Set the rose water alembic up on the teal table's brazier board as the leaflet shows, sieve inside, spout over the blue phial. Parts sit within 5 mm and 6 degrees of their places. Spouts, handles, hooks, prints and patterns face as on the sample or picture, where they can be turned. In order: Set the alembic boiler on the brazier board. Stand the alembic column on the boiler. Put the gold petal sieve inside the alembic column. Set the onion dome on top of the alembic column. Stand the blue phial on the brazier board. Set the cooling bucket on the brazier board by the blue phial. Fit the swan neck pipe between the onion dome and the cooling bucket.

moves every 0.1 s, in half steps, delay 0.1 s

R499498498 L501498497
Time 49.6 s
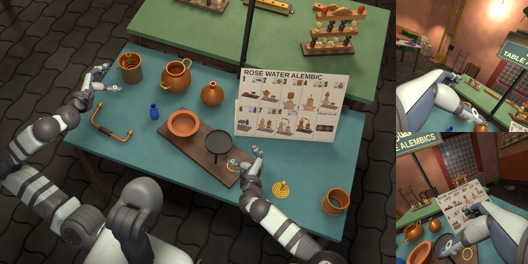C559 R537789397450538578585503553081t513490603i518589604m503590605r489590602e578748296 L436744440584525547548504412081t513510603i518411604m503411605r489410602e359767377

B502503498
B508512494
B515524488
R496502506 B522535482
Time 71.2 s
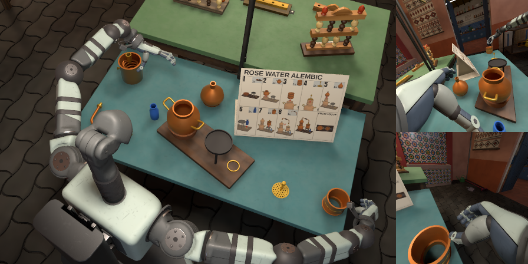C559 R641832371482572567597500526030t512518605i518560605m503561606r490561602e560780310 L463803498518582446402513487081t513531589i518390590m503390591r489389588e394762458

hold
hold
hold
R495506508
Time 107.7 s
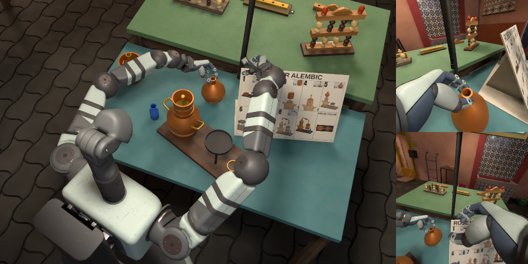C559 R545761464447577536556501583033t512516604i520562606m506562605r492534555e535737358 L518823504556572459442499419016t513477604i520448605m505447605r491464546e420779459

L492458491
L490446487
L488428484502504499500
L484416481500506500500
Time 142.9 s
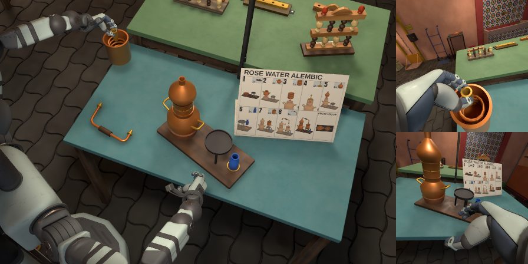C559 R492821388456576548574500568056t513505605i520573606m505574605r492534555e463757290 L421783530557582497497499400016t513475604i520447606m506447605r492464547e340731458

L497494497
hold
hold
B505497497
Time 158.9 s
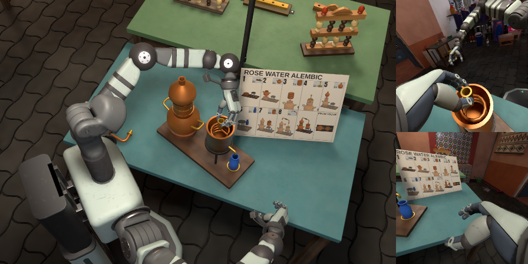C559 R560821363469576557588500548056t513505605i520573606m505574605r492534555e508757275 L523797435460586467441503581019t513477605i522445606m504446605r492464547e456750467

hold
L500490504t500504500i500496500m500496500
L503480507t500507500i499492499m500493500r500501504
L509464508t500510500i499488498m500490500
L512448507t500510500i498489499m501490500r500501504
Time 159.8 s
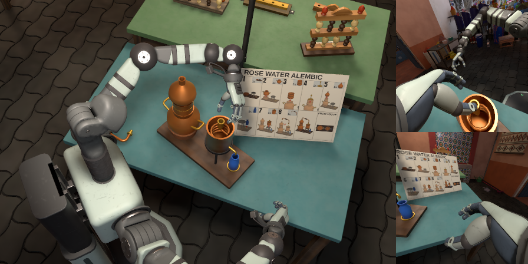C559 R560821363469576557588500548056t513505605i520573606m505574605r492534555e508757275 L525784432460586467441503581045t513489605i520431605m505432605r492466553e456747465

L460500424500502500500
L465504434
L474504451
L481500467
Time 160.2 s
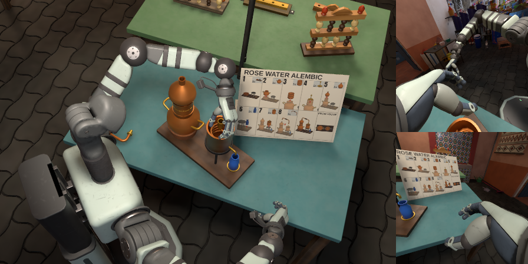C559 R560821362469576557588500548056t513505605i520573606m505574605r492534555e508757275 L517783415460586468442503581045t513489605i520432605m505432605r492466556e450738462

L487498483
hold
hold
hold
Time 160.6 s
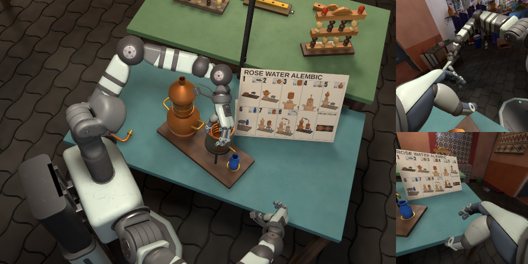C559 R560821362469576557588500548056t513505605i520573606m505574605r492534555e508757275 L514783410460586468441503581045t513489605i520432605m505432605r492466556e449736461

hold
B499501501
B493505505
B485511511
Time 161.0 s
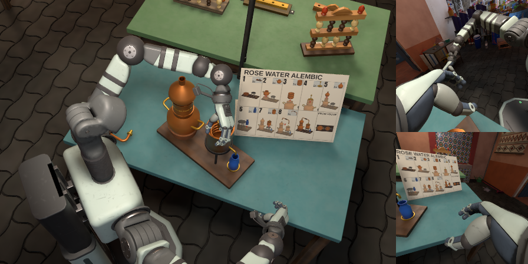C559 R560821363469576557588500548056t513505605i520573606m505574605r492534555e508757275 L514783410460586468441503581045t513489605i520432605m505432605r492466556e448736461

B476518517
B467524523
B460530529
B455533533
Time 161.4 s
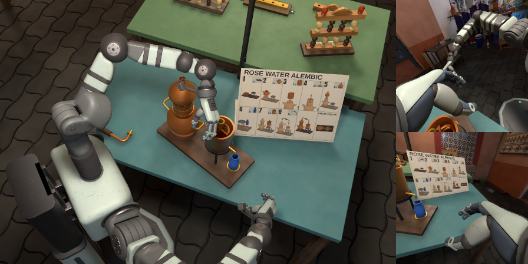C559 R547822372466576555585500552056t513505605i520573606m505574605r492534555e500757281 L500783417461586466437503578045t513489605i520432605m505432605r492466556e431736464

B451535535
B449537537
B448538538
B448537537
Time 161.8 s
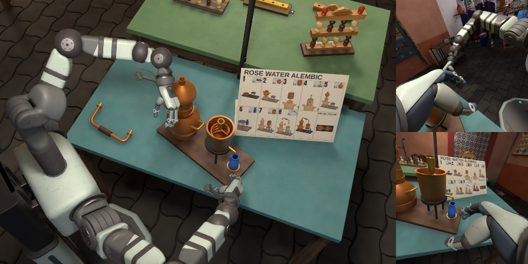C559 R519821389460576551579500561056t513505605i520573606m505574605r492534555e482757294 L467783429465586462429503571045t513489605i520432605m505432605r492466556e394736468

B450535536
B455533533
B460529529
B467524524
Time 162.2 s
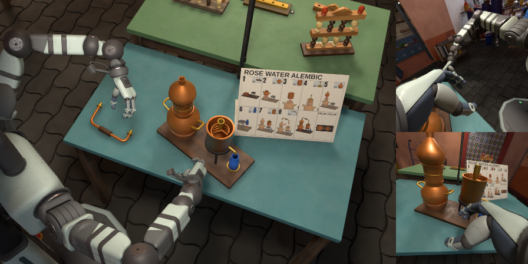C559 R489821403455576547572500569056t513505605i520573606m505574605r492534555e463757305 L432783437470586458422503562045t513489605i520432605m505432605r492466556e356736468

B475519518
B484513512
B492506506
B497507505
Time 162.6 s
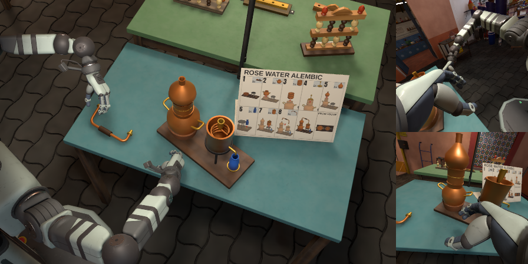C559 R472821409453576544568500573056t513505605i520573606m505574605r492534555e452757310 L413783440473586456418503558045t513489605i520432605m505432605r492466556e336737466

B498519511
B495534520
B492545526
B492549529
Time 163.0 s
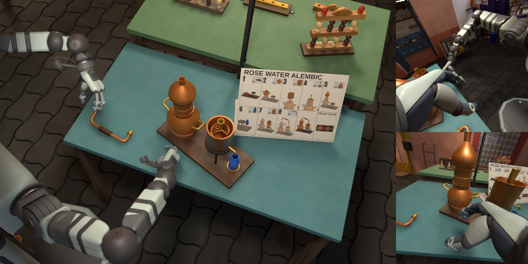C559 R465822417450576543565500576056t513505605i520573606m505574605r492534555e447757318 L406783446473586456417502555045t513489605i520432605m505432605r492466556e325736470

B493545526
B495532519
B497515509
hold
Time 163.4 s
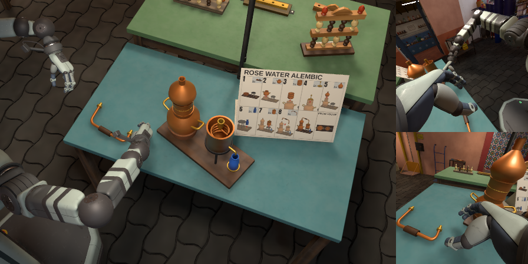C559 R442821439448577538559500581056t513505605i520573606m505574605r492534555e434757337 L380783463478586453412504548045t513489605i520432605m505432605r492466556e301736480

hold
hold
hold
hold
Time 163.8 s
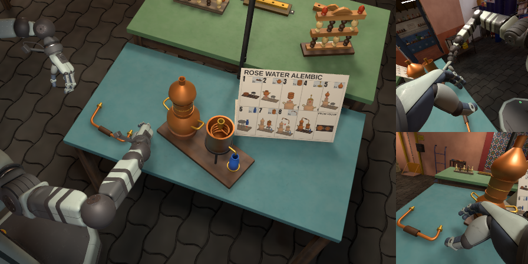C559 R443822438447576538559500581056t513505605i520573606m505574605r492534555e433757337 L382783462477586454412503548045t513489605i520432605m505432605r492466556e300736480

hold
hold
hold
hold
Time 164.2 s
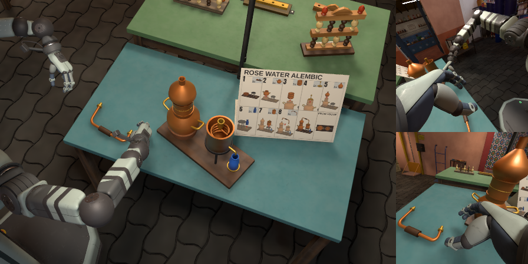C559 R442821439448576538559500581056t513505605i520573606m505574605r492534555e433757338 L381783462478586454412503548045t513489605i520432605m505432605r492466556e300736480

R489504505i500501500m500499500 L489506505
R477512512t500503500i500497500m500496500 L480516510
R464522521499498498500t500504500m500495500 L471526518
R453530530499496498500m500495500 L462538527
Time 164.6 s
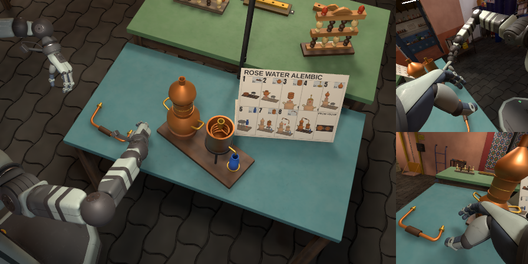C559 R440823440448576538559500581055t513506605i520573606m505573605r492534555e434757339 L379785463478586454412503548045t513489605i520432605m505432605r492466556e299736480

R441540538499496498500t500504500i500496500 L453548535
R432546542499496498500t500502500i500499500 L448554538
R428550544501496497500t500507499i499497499m500496499r500500499 L451550534
R430550543501496497500t500501500i500498500m500499500r500500501 L459542529
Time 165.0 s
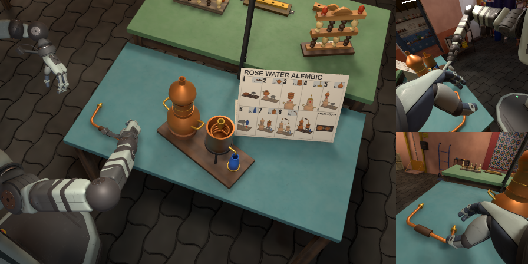C559 R429832448448577536557500582046t513510605i520569606m505568605r492534555e437756351 L370795471478586453412503548045t513489605i520432605m505432605r492466556e293738482

R438546537499496498500t500504500i500497500m500497500r500501500 L469530522
R449540531499496498500t500498500i500499500m500501500r500500501 L480520513
R464530521m500501500 L489508505
R477520512i500501500
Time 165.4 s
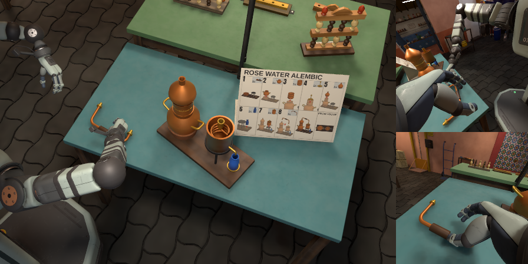C559 R415842456448579533554500584040t513513605i520566605m505566605r492534555e438759367 L363802476478586453412503548045t513489605i520432605m505432605r492466556e291739484

R487510506
hold
hold
hold
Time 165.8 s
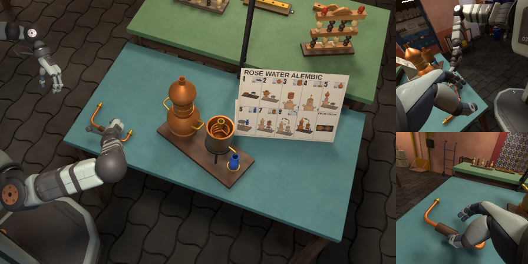C559 R412845458448579533554500584043t513511604i520567605m505567605r492534556e438761372 L363803476478586453412503548045t513489605i520432605m505432605r492466556e290739484

hold
hold
hold
L499500498
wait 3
R495506503
R492516505
R487524509
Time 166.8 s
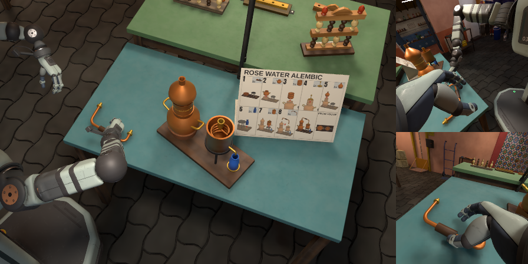C559 R412846459448579534554500584043t513511604i520567605m505567605r492534556e438761372 L363803476478586453412503548045t513489605i520432605m505432605r492466556e291739484

R483528511
R480532510
R482530509
R485524507
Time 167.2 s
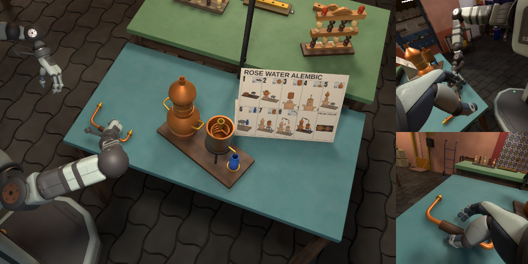C559 R409852461448579533554500584043t513511604i520567605m505567605r492534556e439765378 L363803476478586453412503548045t513489605i520432605m505432605r492466556e291739484

R489518505
hold
R497500499
hold
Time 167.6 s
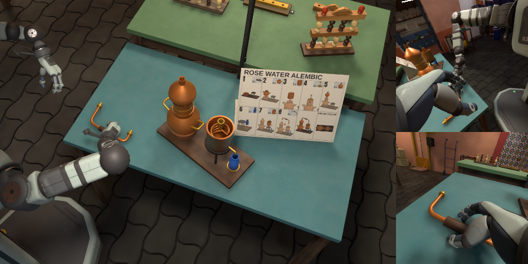C559 R407856462448579533554500584043t513511604i520567605m505567605r492534556e438768382 L363803476478586453412503548045t513489605i520432605m505432605r492466556e291739484

hold
Rt500502500i500498500m500498500
Rt500505500i500495500m500495500
Ri500495500
Rt500505500i500495500m500495500
Rt500504500i500494500m500495500
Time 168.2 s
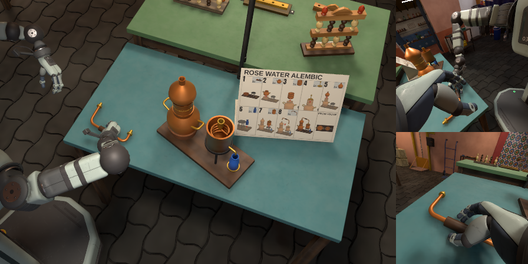C559 R407856462448579534554500584035t513515604i520563605m505563605r492534556e438768382 L363803476478586453412503548045t513489605i520432605m505432605r492466556e291739484

Rt500504500i500494500m500495500
Rt500504500i500494500m500495500
Rt500504500i500494500m500495500
Rt499504500i500494500m500495500
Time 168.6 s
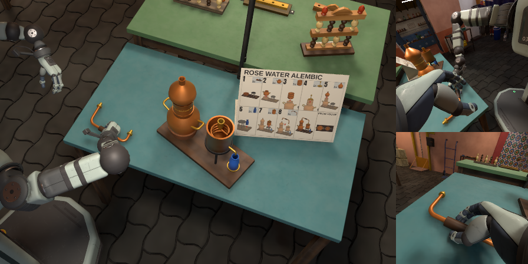C559 R407856462448579534554500584024t513520604i520556606m505557605r492534556e438768382 L363803476478586453412503548045t513489605i520432605m505432605r492466556e291739484

Rt499504500i500494500m500495500
R499500498t500499500i500499500m500495500
Rt501507499i499496499m500498499r500500499
Rt501515496i499494497m500496497r500500497
Rt502521493i498491496m499494496
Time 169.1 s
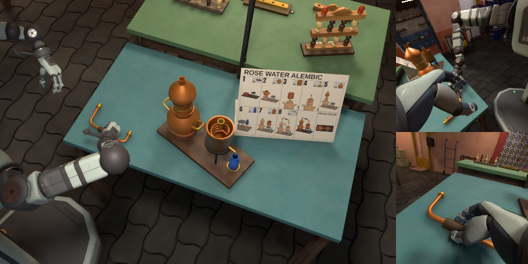C559 R407856462448579534554500584020t513520605i520552606m505552606r492534556e438768382 L363803476478586453412503548045t513489605i520432605m505432605r492466556e291739484

R499498498t501519494m499493497
R500490500i498490497m499491497r500500498
R500480500i499489497r500500498
R499468498r500500498
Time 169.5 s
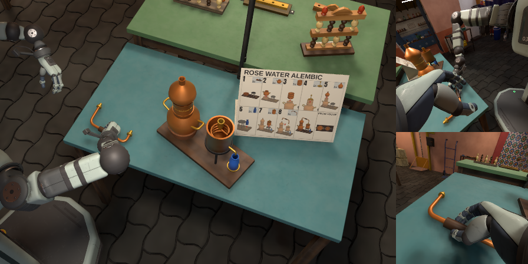C559 R407856462448579533554500584017t513523604i519552605m505553605r492534553e438768382 L363803476478586453412503548045t513489605i520432605m505432605r492466556e291739484

R499464498 L499498498
R499466498t502518494r500500498
R499474498
R497486499
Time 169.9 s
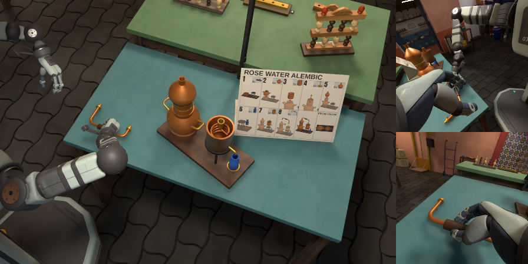C559 R407849462448579534554500584016t512523604i521550605m504553605r492534550e438763379 L363803476478586453412503548045t513489605i520432605m505432605r492466556e291739484

Ri498492497m500490495r500501498
hold
R500498500
Re503506498
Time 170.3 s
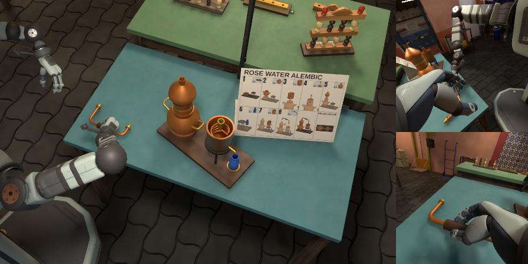C559 R407848462448579533554500584016t513524604i520550605m504553605r492535548e437762379 L363803476478586453412503548045t513489605i520432605m505432605r492466556e291739484

Rr500501499e506512491
Re509522485
Re511524481
R499492491498496501500
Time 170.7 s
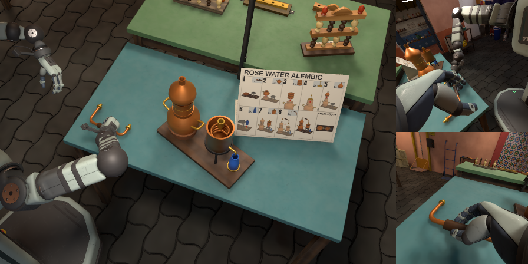C559 R407848462448579533554500584016t513523604i520550605m504553605r492536547e439764376 L363803476477586453412503548045t513489605i520432605m505432605r492466556e291739484

R502488482498494501500
R508480471496490500500
R510474460491486501500
R512466449489482502500e497480447
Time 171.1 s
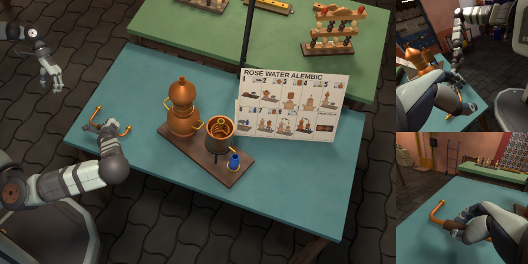C559 R408846459446579529550502587016t513524604i520550605m504553605r492536547e440764371 L363803476478586453412503548045t513489605i520432605m505432605r492466556e291739484

R514462441488478503500
R518456439485472503500
R519452438482470502500
R520450439481468500500
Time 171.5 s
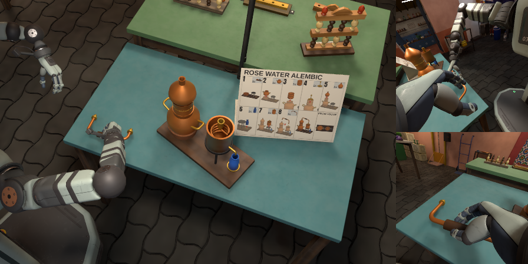C559 R411838446441580512534511593016t513524604i520550605m504553605r492536547e438758358 L363803476478586453412503548045t513489605i520432605m505432605r492466556e291739484

R521452444483468499500 L497500499
R521452448483468499500
R521452451482466498500
R521450455481466496500
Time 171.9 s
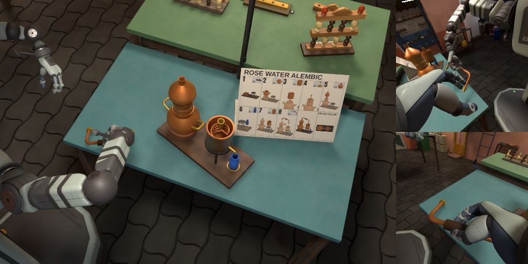C559 R415828433441580487511524596016t513524604i520550605m504553605r492536547e434751352 L363803476478586453412503548045t513489605i520432605m505432605r492466556e291739484

R520450461482468495500
R522450464481468493500
R523450466483466492500
R524450470483466492500
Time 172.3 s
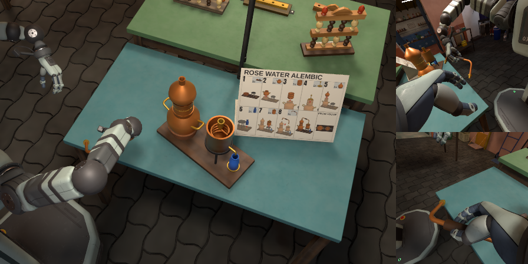C559 R421817422450578463489537592016t513524604i520550605m504553605r492536547e428741356 L363803476477586453412503548045t513489605i520432605m505432605r492466556e291739484

R523452473485468491500
R524450478485468491500
R526448481485468488500
R527450487485468488500
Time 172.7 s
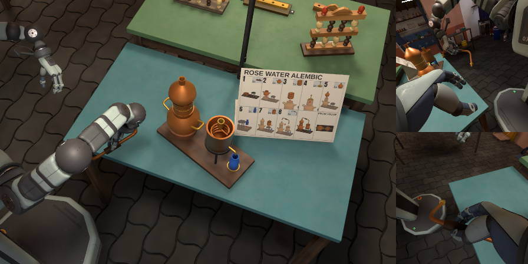C559 R427807416467575443469548582016t513524604i520550605m504553605r492536547e419730366 L363803476477586453412503548045t513489605i520432605m505432605r492466556e291739484

R527450490485466488500t500517495m501490495r500501500
R527450494487466487500
R529450498489468486500
R530452502490468485500
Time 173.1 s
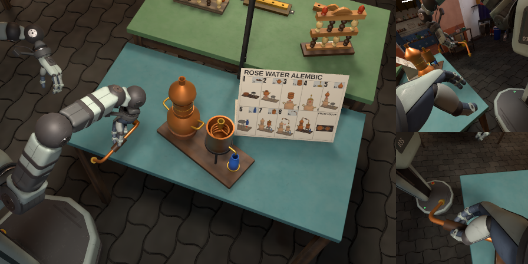C559 R434796413490571430456560567016t512523604i520550605m505553605r492536547e405723380 L363803476478586453412503548045t513489605i520432605m505432605r492466556e291739484

R530454507490468485500
R520470506493478490500
R506488501
R501498497t502518494
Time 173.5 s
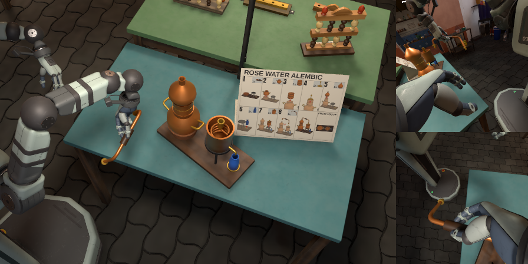C559 R441787414512566426449568553016t512523604i520550605m506553605r492537547e395722392 L363803476478586453412503548045t513489605i520432605m505432605r492466556e291739484

hold
hold
hold
hold
R499502498
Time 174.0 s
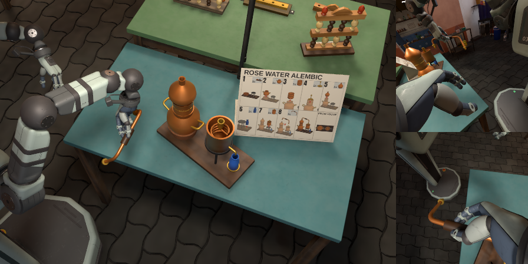C559 R442787414512566426449568552016t512523604i520550605m506553605r492537547e395722392 L363803476478586453412503548045t513489605i520432605m505432605r492466556e291739484

hold
Rt503518494
hold
hold
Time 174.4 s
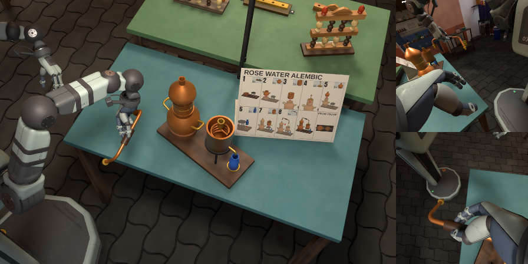C559 R442787414512566426449568552016t512523604i520550605m506553605r492537547e395723392 L363803476478586453412503548045t513489605i520432605m505432605r492466556e291739484

R513480506496486493500
R529462512494472487500
R534458519494468483500
R534460519494468483500
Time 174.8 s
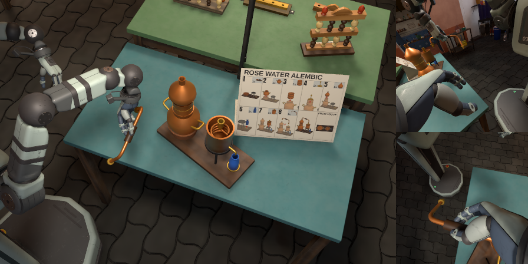C559 R446783416523564426448572546016t513524604i520550605m506553605r492537547e392724396 L363803476478586453412503548045t513489605i520432605m505432605r492466556e291739484

R535462520495466484500
R536464522496466483500
R540466524498468482500
R541466526500468481500
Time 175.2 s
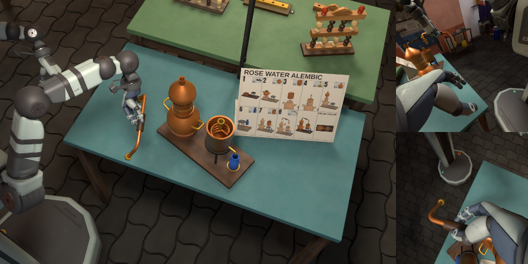C559 R455775421548556433448580530016t513524604i520550605m506553605r492537547e387726403 L363803476478586453412503548045t513489605i520432605m505432605r492466556e291739484

R542468528501468483500
R543470529501468483500
R546472530502468482500
R548476531504466483500
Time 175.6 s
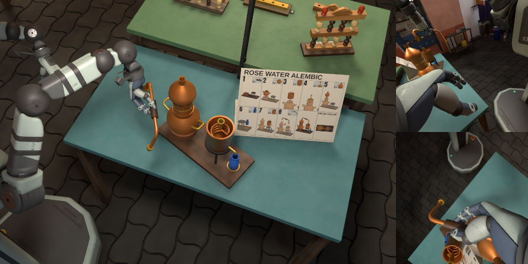C559 R466768428570548448453587518016t513524604i520550605m506553605r492537547e386728406 L363803476478586453412503548045t513489605i520432605m505432605r492466556e291739484

R553476530504466483500
R556478528505468482500
R562480529506468484500
R568482528507468486500
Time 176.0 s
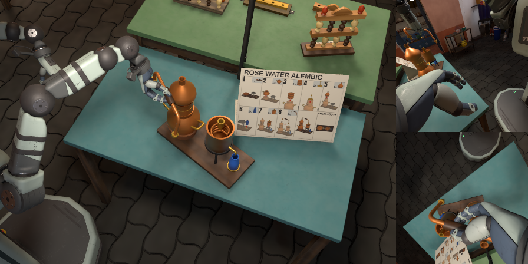C559 R478763436586539469462592510016t513524604i520550605m506553605r492537547e390730407 L363803476478586453412503548045t513489605i520432605m505432605r492466556e291739484

R571488525507470486500t503518494m499489495
R570492519509472487500
R563496512508478490500
R554498506506484491500
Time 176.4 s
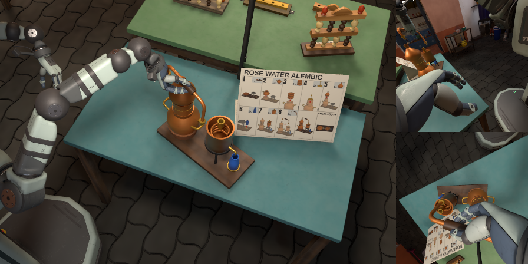C559 R494760443595531492469595507016t513524604i520550605m505553605r492537547e400734406 L363803476478586453412503548045t513489605i520432605m505432605r492466556e291739484

R540498503504488495500
R526500500502494496500
R513500499501498497500
hold
